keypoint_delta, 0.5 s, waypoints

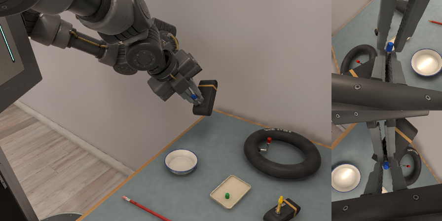R 50 303 574, 50 76 41, 77 -61 20, 16. L 62 325 592, 40 47 -79, -82 57 -8, 7. Camera 506, -3 52 86, 100 7 0

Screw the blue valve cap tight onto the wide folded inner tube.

R499500501511489506489510492 L500499500505497501494505500
